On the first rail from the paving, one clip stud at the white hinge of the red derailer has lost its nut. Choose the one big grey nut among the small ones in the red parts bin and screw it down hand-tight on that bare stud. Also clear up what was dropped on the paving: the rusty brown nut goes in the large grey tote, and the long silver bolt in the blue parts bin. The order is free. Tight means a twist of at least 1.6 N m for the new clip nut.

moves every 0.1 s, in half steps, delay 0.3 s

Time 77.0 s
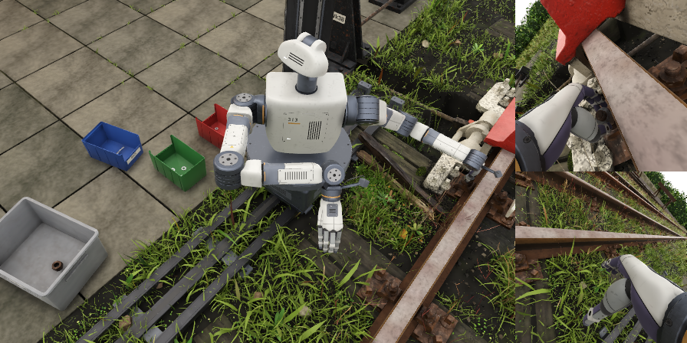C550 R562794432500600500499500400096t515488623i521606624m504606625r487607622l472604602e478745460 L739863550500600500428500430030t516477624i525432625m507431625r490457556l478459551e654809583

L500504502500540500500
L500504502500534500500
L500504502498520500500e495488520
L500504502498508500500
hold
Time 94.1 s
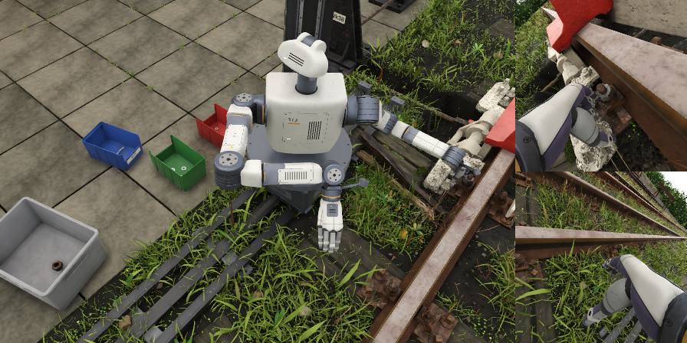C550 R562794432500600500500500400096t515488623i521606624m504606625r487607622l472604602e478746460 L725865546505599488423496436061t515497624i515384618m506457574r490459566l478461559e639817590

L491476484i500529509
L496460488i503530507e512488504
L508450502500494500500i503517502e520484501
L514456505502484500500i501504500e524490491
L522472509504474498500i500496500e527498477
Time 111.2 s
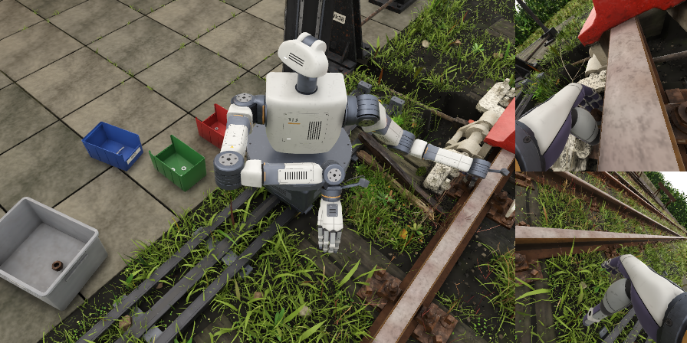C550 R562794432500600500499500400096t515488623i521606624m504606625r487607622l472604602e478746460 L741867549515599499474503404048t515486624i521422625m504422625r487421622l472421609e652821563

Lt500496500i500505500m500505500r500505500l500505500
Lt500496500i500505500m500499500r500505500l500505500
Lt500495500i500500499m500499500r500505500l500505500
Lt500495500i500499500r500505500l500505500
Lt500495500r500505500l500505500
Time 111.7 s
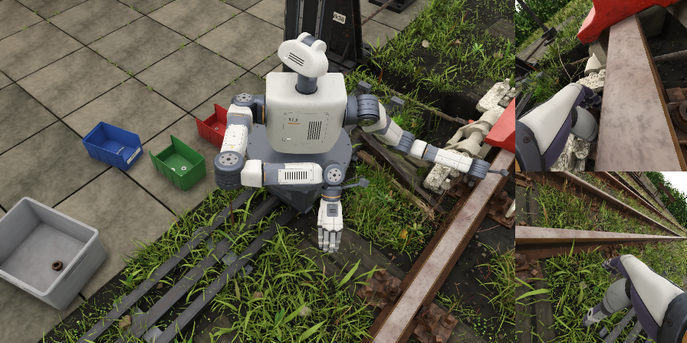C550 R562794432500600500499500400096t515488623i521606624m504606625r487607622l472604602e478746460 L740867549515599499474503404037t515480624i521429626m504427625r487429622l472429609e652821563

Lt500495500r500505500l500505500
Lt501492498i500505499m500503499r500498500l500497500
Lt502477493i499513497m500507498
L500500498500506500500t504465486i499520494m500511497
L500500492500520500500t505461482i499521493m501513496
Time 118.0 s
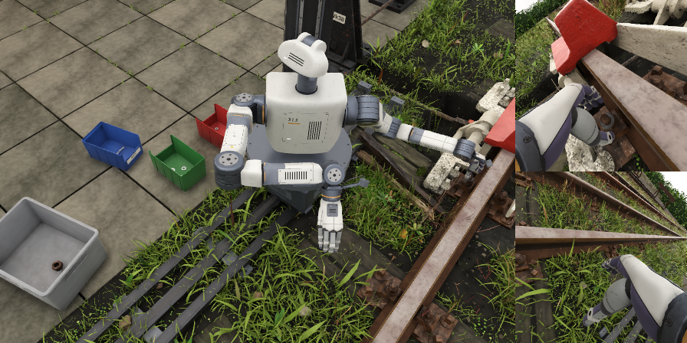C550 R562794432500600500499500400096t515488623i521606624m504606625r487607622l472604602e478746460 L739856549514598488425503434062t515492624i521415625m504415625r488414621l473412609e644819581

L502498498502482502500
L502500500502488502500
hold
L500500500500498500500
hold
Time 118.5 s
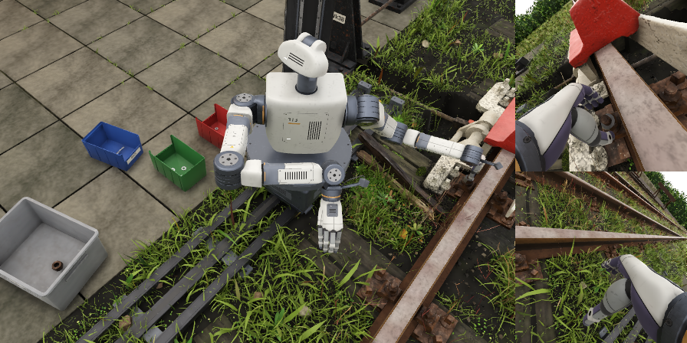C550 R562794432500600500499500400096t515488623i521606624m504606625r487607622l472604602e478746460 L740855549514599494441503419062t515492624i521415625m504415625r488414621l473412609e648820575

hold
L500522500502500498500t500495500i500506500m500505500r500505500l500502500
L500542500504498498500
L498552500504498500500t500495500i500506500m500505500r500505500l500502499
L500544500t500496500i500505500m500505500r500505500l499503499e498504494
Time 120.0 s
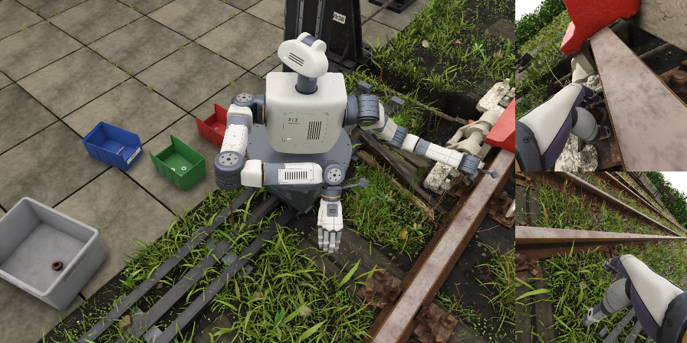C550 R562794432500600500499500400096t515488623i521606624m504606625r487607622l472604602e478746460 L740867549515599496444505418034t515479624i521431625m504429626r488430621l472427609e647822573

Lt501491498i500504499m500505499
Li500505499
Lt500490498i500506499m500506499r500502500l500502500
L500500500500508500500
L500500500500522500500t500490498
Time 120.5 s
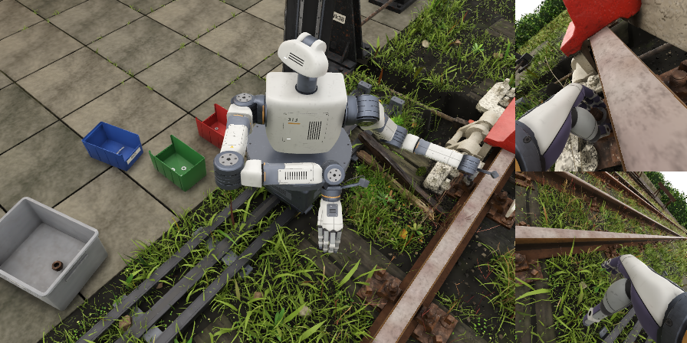C550 R562794432500600500499500400096t515488623i521606624m504606625r487607622l472604602e478746460 L740867549514599496443505418031t515477624i521432625m504429626r488435622l472433609e647822573

L498500500500532500500t500489498i499505499m500506498
L498500500500536500500t499488497m501506498
L500500498500536500500t497487497i499506498r500502500
L500500498498536500500t495487497i500507498m501507498
L498500500498536500500e488482541
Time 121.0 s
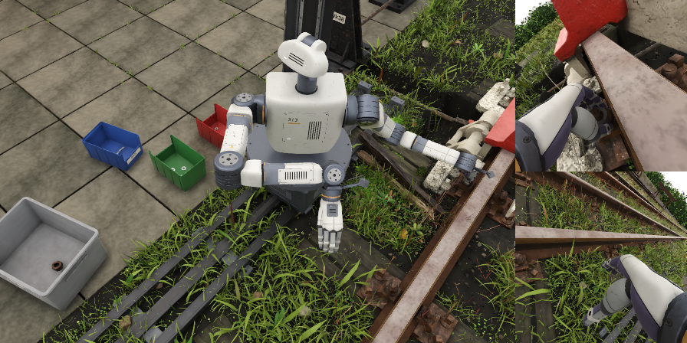C550 R562794432500600500499500400096t515488623i521606624m504606625r487607622l472604602e478746460 L740867549513599494429506430029t519476624i521433625m503430626r488437622l472435609e644821578

L498500500498538498500t492487497m501507499
L496500500496538498500t491488497m502509498
L496502504492536498500
L496500506494528498500t490490497i499508498m501509497
L496500508496516498500
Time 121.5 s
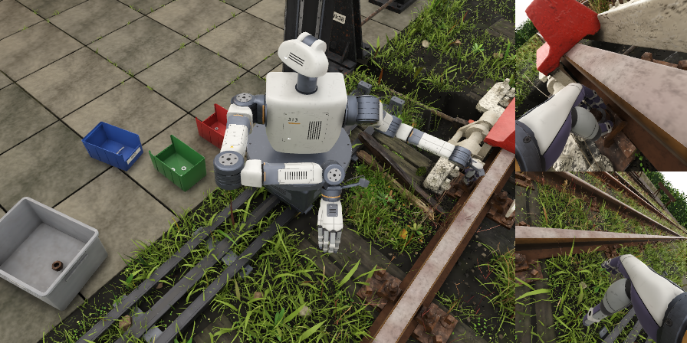C550 R562794432500600500499500400096t515488623i521606624m504606625r487607622l472604602e478745460 L740867548512599488410506456027t520473624i521432625m504429626r487438622l472435609e641817587

Lt489491497i499505499r501502499
L496500508500500502500
hold
Li500505499r501504499
hold
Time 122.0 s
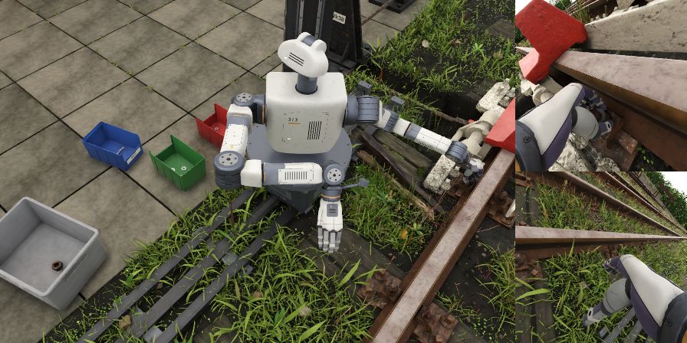C550 R562794432500600500499500400096t515488623i521606624m504606625r487607622l472604602e478745460 L740867547512598483405506469025t521472624i521435625m505430626r487437622l472435609e639815591

L495500514502498502500
L491500520506498504500
L489502528508496504500
L487502535508496504500t495490497m499506498r500501499
L486502541508494506500
L486502545510494506500
L486504547510492506500
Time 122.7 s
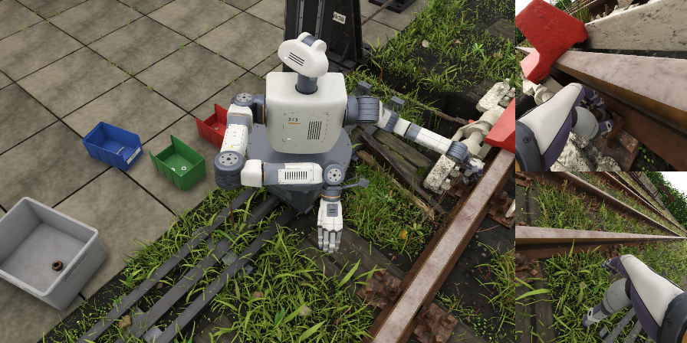C550 R562794432500600500499500400096t515488623i521606624m504606625r487607622l472604602e478745460 L739867548511598485405506468025t522472624i522434625m505429626r488438622l472435609e639815591

L486504547510492506500
L489504534
hold
Lt501485496i499510498m500502500l500502500
Lt499496499m500503500l500503500
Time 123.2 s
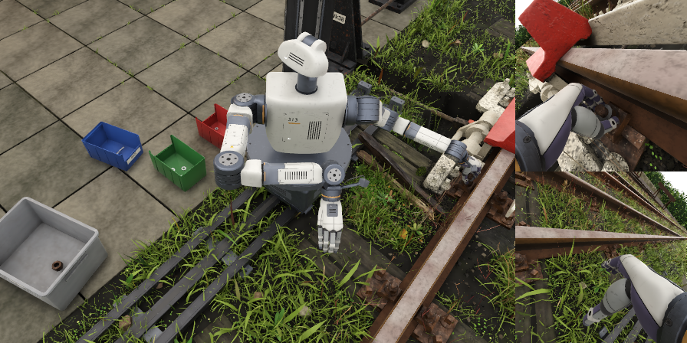C550 R562794432500600500499500400096t515488623i521606624m504606625r487607622l472604602e478745460 L737867553509599491406505466029t525476624i522428626m504435624r488438621l472435609e638814594

Lt499503501i500501500m500501501
L502492498t498506502i500497501m500497501r500497501l500499501
L500478498t499516503i500487502m500487502r500487502l500489502e506490510
L500460496500498500500t499526502i500477501m500482501r500481501l499477501e508486512
L502448496500494500500t500526501i500477500m500481500r500478500l500475498e510486508
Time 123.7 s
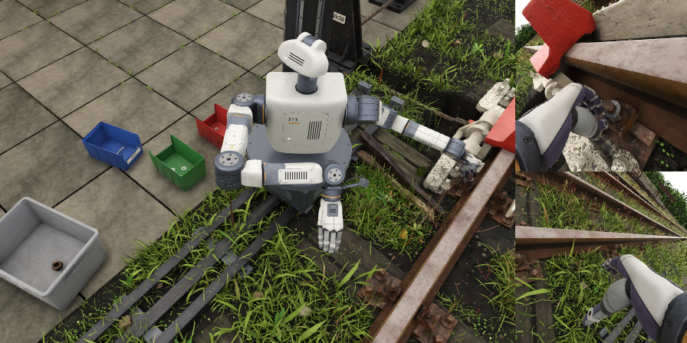C550 R562794432500600500499500400096t515488623i521606624m504606625r487607622l472604602e478745460 L737867555508599492406505465011t516464622i521439624m504437624r488438621l472438609e638813594

L502454494500486500500m500485499r500484499e512494496
L500474496500474498500l502493498e511506482
L500490496500466498500
L500498494500462500500i500499500
L502498494500462500500
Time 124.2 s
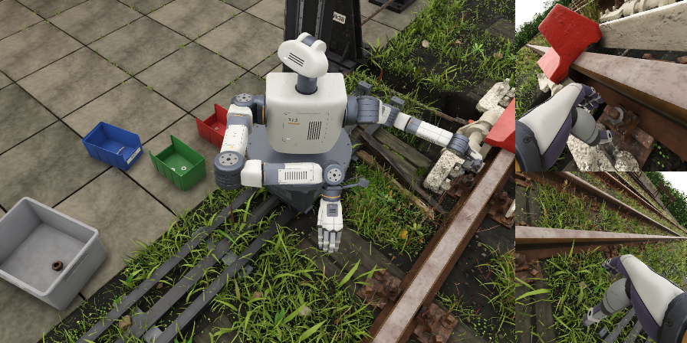C550 R562794432500600500499500400096t515488623i521606624m504606625r487607622l472604602e478746460 L737857554509599492409505459066t515494625i521412626m504413625r487412622l472410609e641812594

L502498494500462500500
L500498494500462500500
L500498494500462498500
L502498494500462498500e523508463
L502498492500462500500
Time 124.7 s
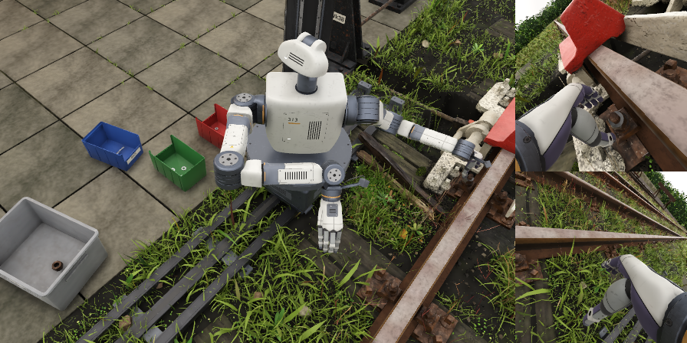C550 R562794432500600500499500400096t515488623i521606624m504606625r487607622l472604602e478745460 L737856553512599495428506431070t515496624i521411626m504411625r487410622l473409609e645817584

L502498492500462500500
L500498492498462500500
L502498492500464500500
L502498492500464500500
L502500494500466500500
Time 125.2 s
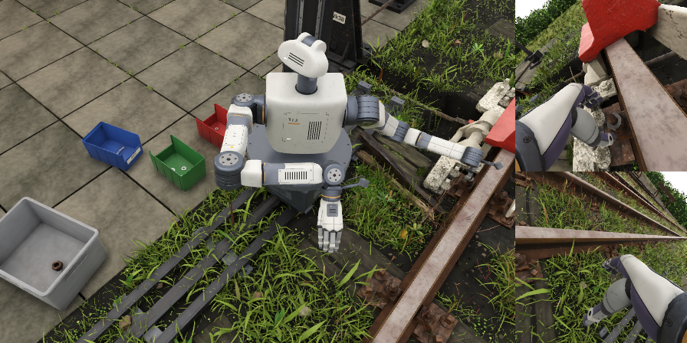C550 R562794432500600500499500400096t515488623i521606624m504606625r487607622l472604602e478746460 L737856551514599499456506410070t515496624i521411626m504411625r487410622l473409609e650819574

L502500494500470498500
L500500496500476498500
L500498496500480500500
L500498498500486500500
hold
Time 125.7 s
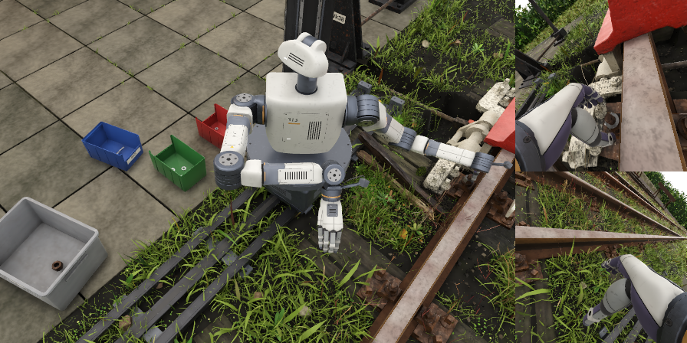C550 R562794432500600500499500400096t515488623i521606624m504606625r487607622l472604602e478746460 L738856550515599503484506401070t515496624i521411626m504411625r487410622l473409609e655819564

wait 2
Li500499500
Lt500504500i501495500m501497500r500507499l500501500
Lt500510500i502490500m501491501r500528490l502519502
Lt500514499i502489500m502486501r502546467l505543490
Lt500512499i502489499m502487500r503539453l507550464
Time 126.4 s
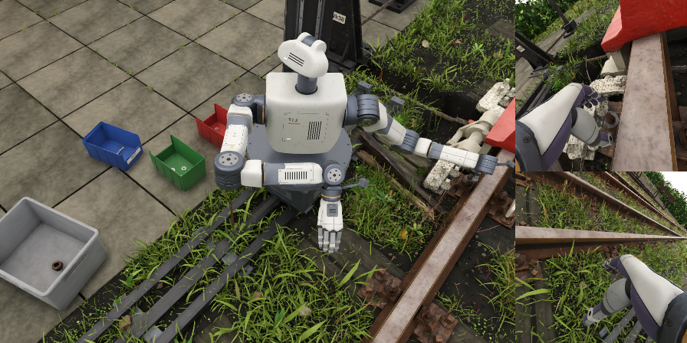C550 R562794432500600500499500400096t515488623i521606624m504606625r487607622l472604602e478746460 L738855549515599504492505400070t515496624i521410626m504411625r487411622l473409609e656818561

Lm501492499r502518460l504529452
Lr501504478l500508464
Lr500500492l499498488
Ll501500498
Lr500500498l501500498
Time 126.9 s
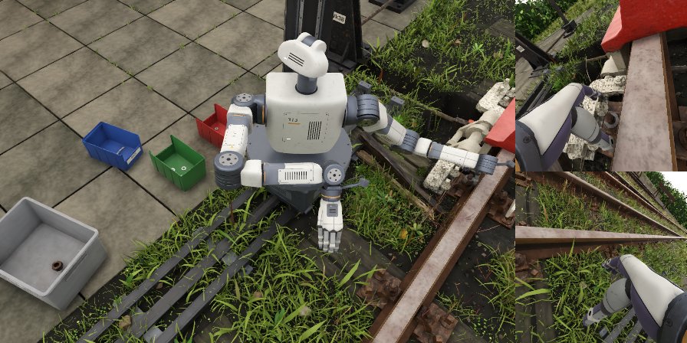C550 R562794432500600500499500400096t515488623i521606624m504606625r487607622l472604602e478746460 L738855549515599504492505400096t515512623i523396625m506395625r490460572l479463568e656818561

Ll501500498
hold
Ll500499499
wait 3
L500522500t500490501i500504500m500506500e500500500
L500542500i500504500e496504496
L500552500t500492501i500503500m500506500e494508492
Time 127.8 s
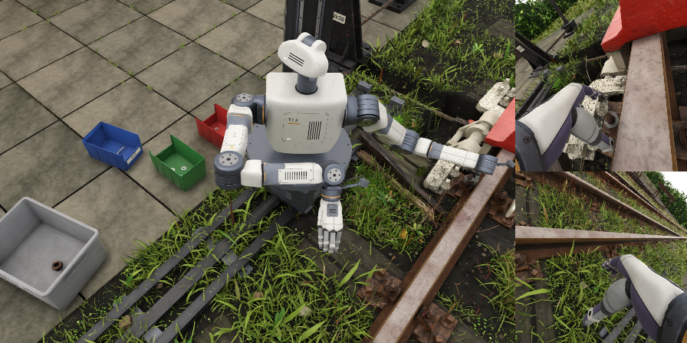C550 R562794432500600500499500400096t515488623i521606624m504606625r487607622l472604602e478746460 L738855549515599504492505400096t515512623i524396625m506394625r490460566l479461560e656818562

L500546500t500494500m500506500e494508492
L500536500t500494500i501497498m500506500
L500524500t500494500i501496498m500505500
Lt500494500i501491497m500505500
L500504500t500494500m500505500
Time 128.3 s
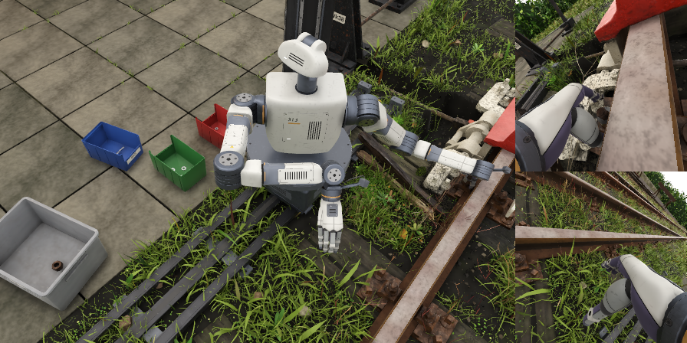C550 R562794432500600500499500400096t515488623i521606624m504606625r487607622l472604602e478745460 L738866549514599504492506400079t515499624i523405627m506404625r490460566l479461560e655820560

Lt500495500i500492498m500505500
Lt500495500m500505500
Lt500495500m500505500
Lt500496500m500505500
Lt500497500m500505500
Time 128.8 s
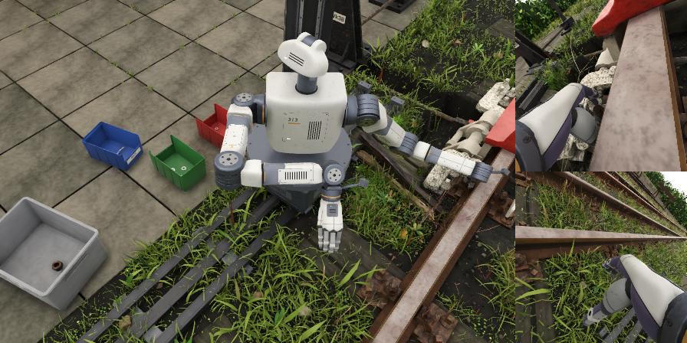C550 R562794432500600500499500400096t515488623i521606624m504606625r487607622l472604602e478745460 L738868549515599504492505400071t515491624i524398626m506412625r490460566l479461560e654820560

Lt500497500m501505500
Lt500497500m501505500
Lm500505500
Lt500498500m500505500
Lt500498500m500505500
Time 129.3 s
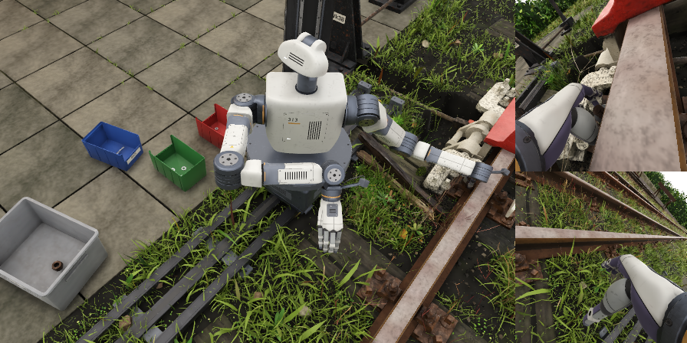C550 R562794432500600500499500400096t515488623i521606624m504606625r487607622l472604602e478745460 L738868549515599504492505400062t515485624i524397625m507420625r490460566l479461560e654820560

Lt500502500m500505500
Lm500505500
Lm500505500
Lm500502500
Lt500490499i500505501m500504498r500500499l500500499
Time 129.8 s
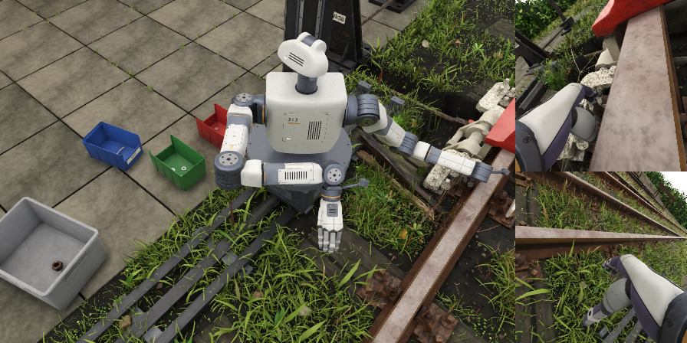C550 R562794432500600500499500400096t515488623i521606624m504606625r487607622l472604602e478745460 L738868549515599504492505400058t515486624i524397625m506428625r490460566l479461560e654820560

Lt502474495i499513503m499511496r500500497l500500497
Lt503460487i499521503m499518492l501500497
Lt504463486i499518502m499519493r500500497
Lt504464485i500512500m500523491r500500497l501499497
Lt504465485i500506498m500526490
Lt504464484i500505497m499527489r500500497l500500498
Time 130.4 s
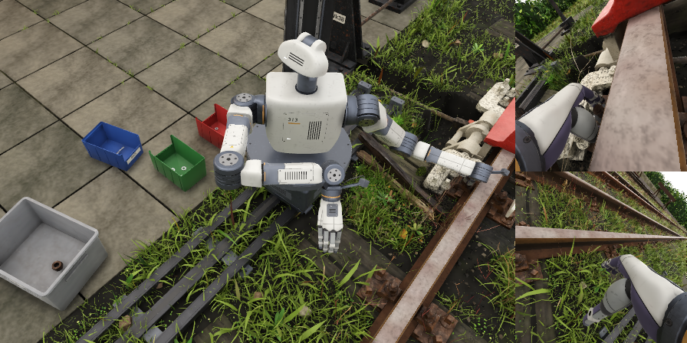C550 R562794432500600500499500400096t515488623i521606624m504606625r487607622l472604602e478745460 L738868549515599504492505400033t515474623i522421629m505429625r490460563l479461557e654820559

Li500503497m498528488r500500497l500500498
Lt504463484i500500499l500500498
Lt505454478i499512495m503531488r500499498l500499498
L502498506i499514495r500499498l500499498
L504498506500502500500
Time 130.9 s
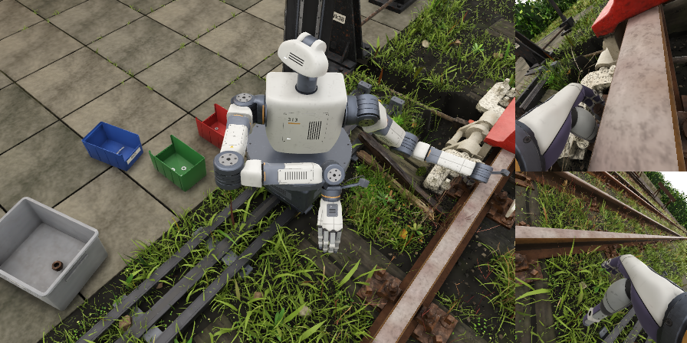C550 R562794432500600500499500400096t515488623i521606624m504606625r487607622l472604602e478745460 L738868549514599504492505400025t516472623i523425627m499437623r490460559l479460553e654820559

L508500506500514498500
L506502506500530496500t503453476i499511497m501526487r499498499l500499499
L506502506498538494500
L506502506498540494500
L508502508500540494500
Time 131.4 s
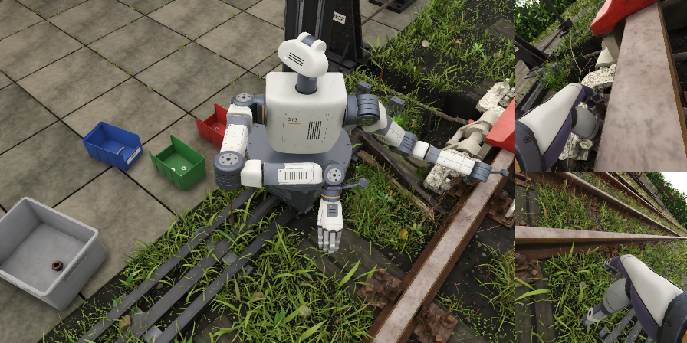C550 R562794432500600500499500400096t515488623i521606624m504606625r487607622l472604602e478745460 L736867549512599503483505402024t521473624i523427625m504441625r490459557l478459551e653821562

L508502508500540494500
L508500508498538494500
L510500508498538494500e482490551
L510500508498540496500
L510500508498540496500
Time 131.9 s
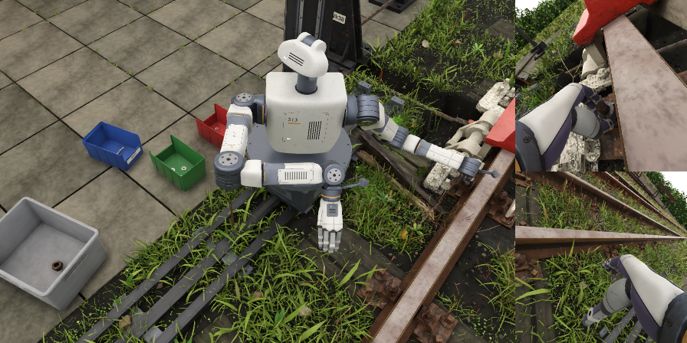C550 R562794432500600500499500400096t515488623i521606624m504606625r487607622l472604602e478746460 L735868550513599498452505413021t529473624i522427625m504446624r490458556l478458551e646821574

L510498508498540496500
L510498508500536496500t489454477m500514492r500499500
L510496506500524496500t487455477i501512498m500510494
L508496506i501514497m500500501
hold
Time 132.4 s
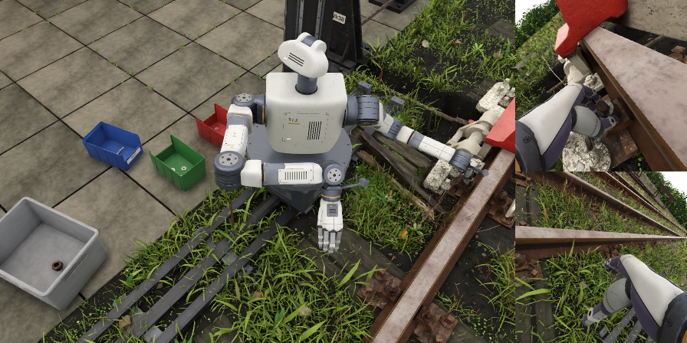C550 R562794432500600500499500400096t515488623i521606624m504606625r487607622l472604602e478746460 L736868551512599493426505433013t536470623i521426624m505458618r490458556l478458551e642818585

hold
L512496504500514498500
L516496501500526498500t484456477i502516497m500499501
L520496495498530498500t487457478i502512498m500504497
L522498489496528496500
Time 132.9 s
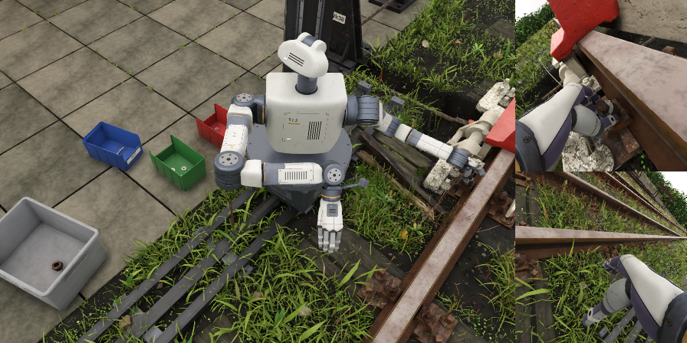C550 R562794432500600500499500400096t515488623i521606624m504606625r487607622l472604602e478746460 L736868551513599492422505437012t537470623i520425624m505459618r490457556l478458551e641818587

L525498481496526496500
L525496475496522496500e516484505
L525494473496518496500m500497502
L525494473
hold
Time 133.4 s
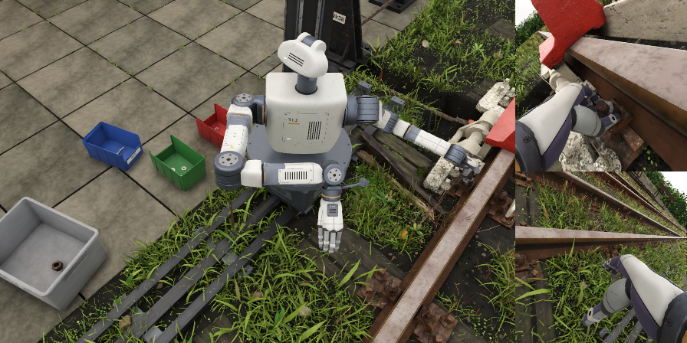C550 R562794432500600500500500400096t515488623i521606624m504606625r487607622l472604602e478746460 L737869552512599489413505451009t540470622i519425624m505465613r490457556l478458551e639815591

hold
Lm498496504
L500502500500500500500
hold
L506500494m500498502
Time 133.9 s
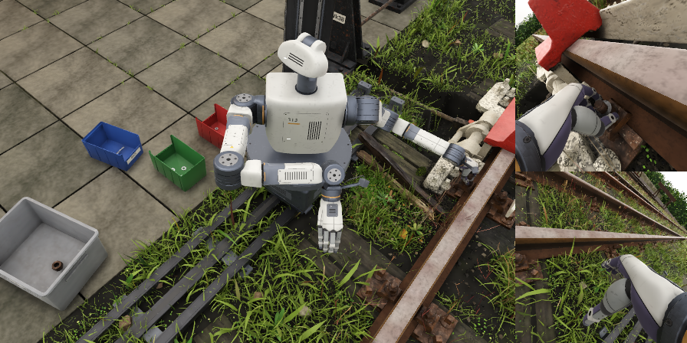C550 R562794432500600500499500400096t515488623i521606624m504606625r487607622l472604602e478746460 L736869551513598488412506453007t539467622i523423625m506465613r490457556l478458551e639815592

hold
hold
L515498475498514500500
L524498461496522500500
L528498449494526498500
L528498441494524498500
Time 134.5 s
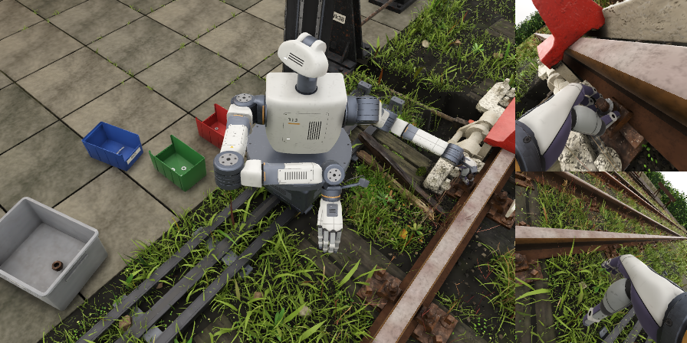C550 R562794432500600500499500400096t515488623i521606624m504606625r487607622l472604602e478746460 L736869552514598487412506452008t542466621i524422625m504464614r490457556l478458551e638815593

L500502500500500500500 B500500500
hold
hold
hold
hold
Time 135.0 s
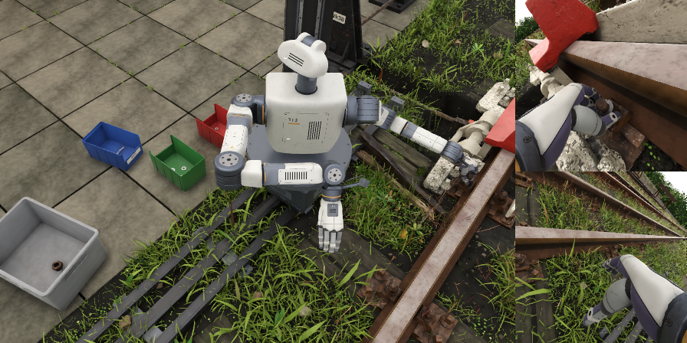C550 R562794432500600500500500400096t515488623i521606624m504606625r487607622l472604602e478746460 L736869552515597484410507457006t543465621i523421625m504465613r490457556l478458551e636816594

L500502508506502506500t481462482i498517497
L495500518508500506500
L491500528510500508500
L489500534510498508500t480464483i498519497m500501500
L488498541510496506500t480464482i498519497m500499501
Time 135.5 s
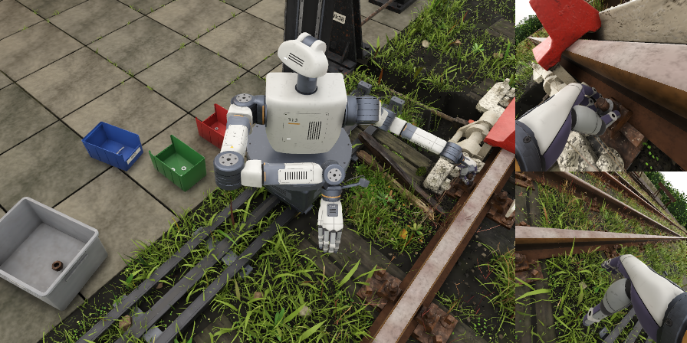C550 R562794432500600500500500400096t515488623i521606624m504606625r487607622l472604602e478746460 L735869552513598486410506457007t544464620i524421625m504464614r490457556l478458551e637815594

L488498545508496506500
hold
L490500544
hold
hold
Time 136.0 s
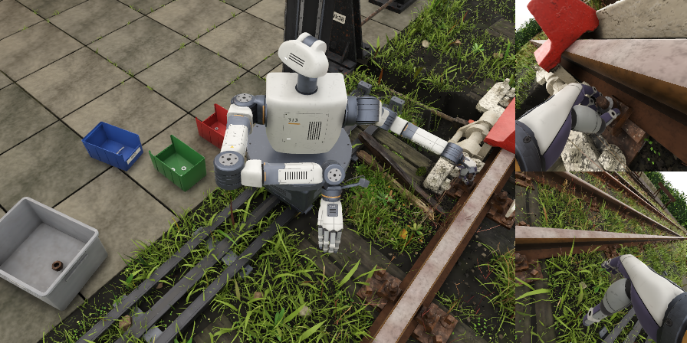C550 R562794432500600500499500400096t515488623i521606624m504606625r487607622l472604602e478746460 L734869552511599490409506458006t545461619i526417626m504464615r490457556l478458551e638814594

L494500540t488481494i498511499m500499501
L495502536504496502500t499500500i500501500m500501500
L497502528t499502500i500498500m501498500
L499502514500500502500t495501500i501493500m501496500
L506502492t494509501i500488500m503481505r500501502l500501501
L508500488498502500500t484524503i499483500m503464509r500500504l501503503e510496498
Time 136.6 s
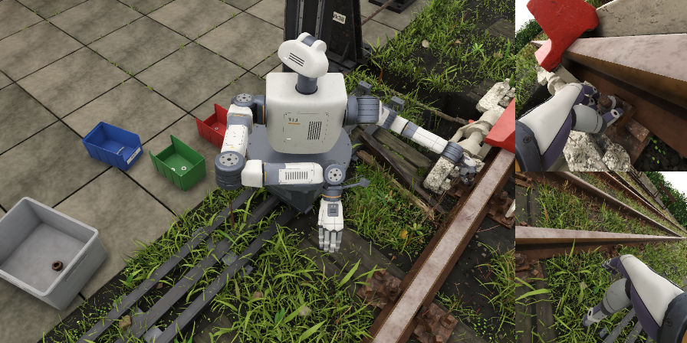C550 R563794432500600500500500400096t515488623i521606624m504606625r487607622l472604602e479746460 L734869556510599493410506458013t549469620i526418626m504463615r490457556l478458551e637813595

L506500488498502500500t476528503i498488500m502467508r500502506l500501504
L502500494t476515502i498495499m500472504r500501503l500501503
Lt486503501i499503500r500500502l500499504
L500498498t492497501i499506500m499491501r500500502l501501504
L500488498i500508500l501501504
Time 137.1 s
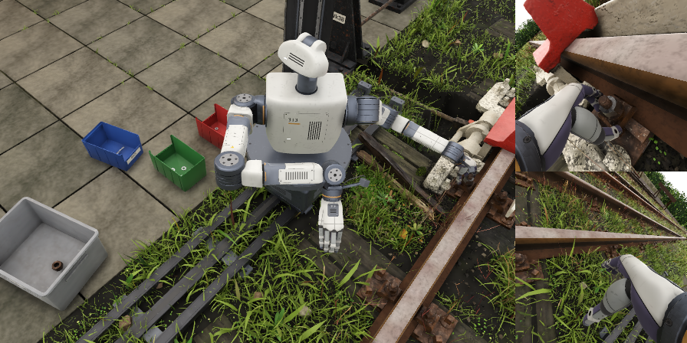C550 R562794432500600500500500400096t515488623i521606624m504606625r487607622l472604602e478746460 L735869553509599492409505460068t524495624i524400626m508424624r490459561l478460555e639813595

L500476500i500509500r500500502
L500462500i500509500r500500502
L502452500
L504454496500492500500r500501501
L506462496500482500500r500501501
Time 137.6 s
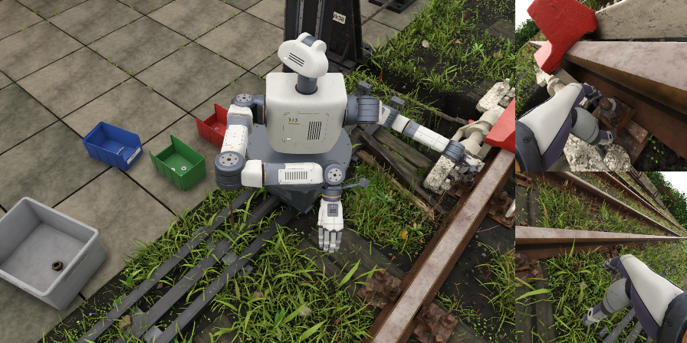C550 R562794432500600500500500400096t515488623i521606624m504606625r487607622l472604602e478746460 L735865553509599491409505460063t516492625i524412626m507415625r490459564l479461559e639812596

L504476494500472500500
L504488496500466500500e519510471
L502498496500462500500e521512467
L502500496500462500500
L504498494500462500500
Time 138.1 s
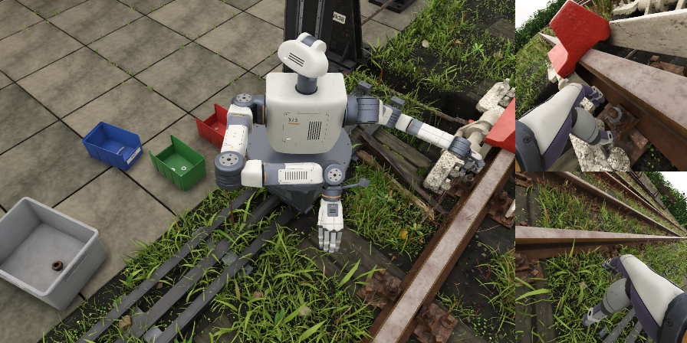C550 R562794432500600500500500400096t515488623i521606624m504606625r487607622l472604602e478746460 L736856552511599493417505444062t516492625i524415626m507415625r490460566l479461560e643812592

L504498494502462500500
L504500494502464500500
L504500496500464500500
L506500496500462500500
L504500494502462500500
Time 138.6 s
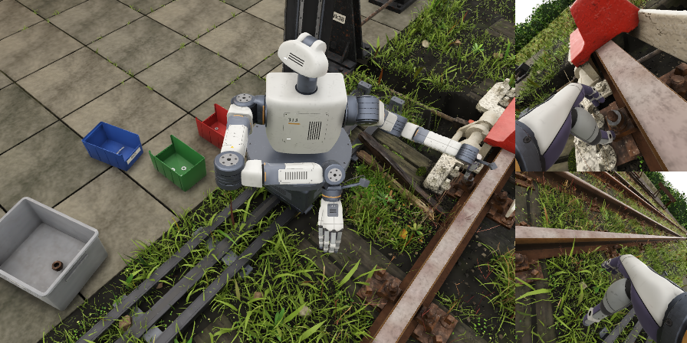C550 R562794432500600500500500400096t515488623i521606624m504606625r487607622l472604602e478746460 L736856551513599497441505420062t516492625i524415626m507415625r490460566l479461560e648816582

L504500494502464500500e526498459
L504500494500464500500
L506498494500464500500
L506500494500464500500
L504500496500468500500
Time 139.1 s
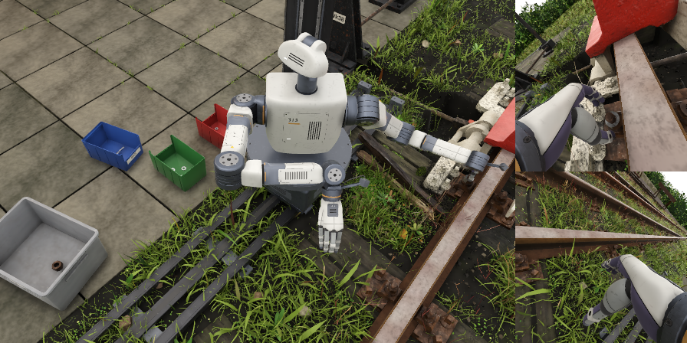C550 R562794432500600500500500400096t515488623i521606624m504606625r487607622l472604602e478746460 L738856550513599502471506405062t516492625i524415626m507415625r490460566l479461560e654816571

L504500496500474500500
L502500496502478500500
L502500498502484500500
L500500500500490500500
hold
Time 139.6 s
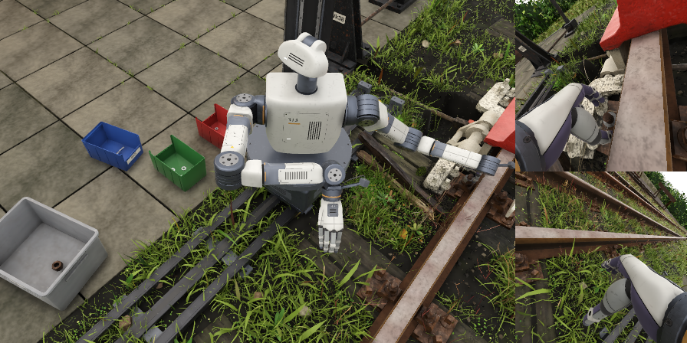C550 R562794432500600500500500400096t515488623i521606624m504606625r487607622l472604602e478746460 L739856549512599506497506400062t516492625i524415626m507415625r490460566l479461560e659815561

hold
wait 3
L502500498
hold
L500500498
hold
